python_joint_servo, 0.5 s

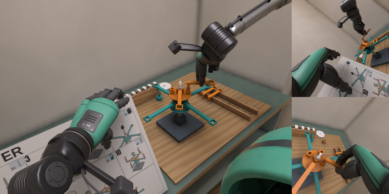R joints 128 27 -108 119 80 -102 130, 439 -86 226, 8 -7 -99, 72 -69 10, 6, tips 15 36 124, 23 57 125, 7 57 125, -10 43 56, -22 41 51. L joints -5 40 37 134 101 -67 -46, 405 251 266, 54 -39 -74, -34 70 -62, 96, tips 15 12 123, 21 -106 124, 4 -106 125, -13 -107 122, -28 -104 102. Torso joints 254. Base. Camera 75 360 565, 70 -43 -57, -57 -82 -9
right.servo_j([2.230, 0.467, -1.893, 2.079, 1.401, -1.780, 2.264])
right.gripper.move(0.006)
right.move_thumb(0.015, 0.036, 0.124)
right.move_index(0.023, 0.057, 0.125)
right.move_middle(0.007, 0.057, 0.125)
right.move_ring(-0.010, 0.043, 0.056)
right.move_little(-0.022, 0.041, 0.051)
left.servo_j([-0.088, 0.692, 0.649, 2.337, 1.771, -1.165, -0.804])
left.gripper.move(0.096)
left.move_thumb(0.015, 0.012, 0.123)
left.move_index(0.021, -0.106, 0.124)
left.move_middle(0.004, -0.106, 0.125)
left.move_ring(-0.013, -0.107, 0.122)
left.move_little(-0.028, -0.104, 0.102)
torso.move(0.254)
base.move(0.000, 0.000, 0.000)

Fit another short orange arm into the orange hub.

right.servo_j([2.218, 0.462, -1.901, 2.082, 1.387, -1.775, 2.276])
right.gripper.move(0.000)
right.move_thumb(0.018, 0.062, 0.113)
right.move_index(0.021, 0.045, 0.121)
right.move_middle(0.005, 0.045, 0.119)
right.move_little(-0.021, 0.040, 0.052)
